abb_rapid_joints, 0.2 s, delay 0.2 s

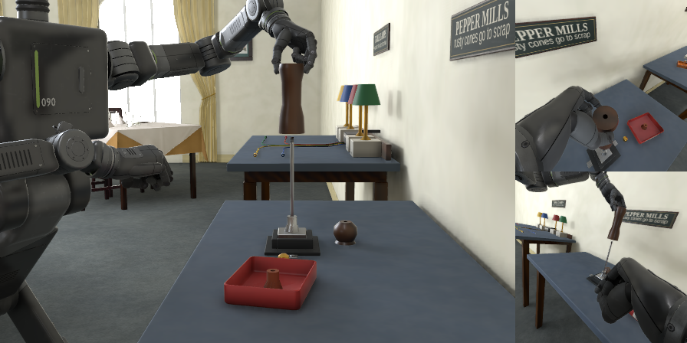R joints 44 50 -75 133 -141 21 -139, 279 36 165, -9 65 -75, 57 65 50, 0, tips 21 44 80, 17 48 124, 6 43 75, -10 41 66, -22 39 60. L joints 118 79 -93 111 98 -60 55, 463 289 399, 8 -57 -82, -99 -14 0, 32, tips 16 -14 125, 15 -77 125, 6 -45 63, -10 -43 56, -22 -42 51. Torso joints 296. Base. Camera 975 -862 355, -46 88 -14, 89 46 -1
T_ROB_R: MoveAbsJ [43.6,49.6,-75.3,133.5,-141.5,21.2,-139.1], vmax, fine, tool0;
T_ROB_R: g_MoveTo 0.0;
T_ROB_R: Set_thumb [20.8,44.1,80.4];
T_ROB_R: Set_index [17.2,47.8,124.5];
T_ROB_R: Set_middle [5.8,43.2,74.7];
T_ROB_R: Set_ring [-10.3,40.6,66.4];
T_ROB_R: Set_little [-22.4,38.9,59.5];
T_ROB_L: MoveAbsJ [118.1,78.8,-93.4,111.3,98.3,-59.7,55.1], vmax, fine, tool0;
T_ROB_L: g_MoveTo 31.7;
T_ROB_L: Set_thumb [16.4,-14.4,124.5];
T_ROB_L: Set_index [15.4,-77.5,125.2];
T_ROB_L: Set_middle [6.3,-44.8,62.9];
T_ROB_L: Set_ring [-10.0,-43.3,55.8];
T_ROB_L: Set_little [-21.8,-41.7,50.5];
Set_torso [296.3];
Set_base [0.0,0.0,0.0];

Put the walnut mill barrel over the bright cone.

T_ROB_R: Set_thumb [20.7,44.2,80.5];
T_ROB_R: Set_index [16.4,47.6,124.3];
T_ROB_R: Set_ring [-10.2,40.5,66.9];
T_ROB_R: Set_little [-22.4,38.9,59.4];
T_ROB_L: MoveAbsJ [113.8,80.9,-95.1,113.8,95.3,-54.6,55.0], vmax, fine, tool0;
T_ROB_L: g_MoveTo 16.5;
T_ROB_L: Set_thumb [18.0,-35.6,121.2];
T_ROB_L: Set_index [17.4,-56.9,121.3];
T_ROB_L: Set_middle [6.3,-44.8,62.8];
T_ROB_L: Set_ring [-10.2,-43.5,55.6];
T_ROB_L: Set_little [-21.4,-41.7,50.5];
Set_base [0.0,0.1,0.0];
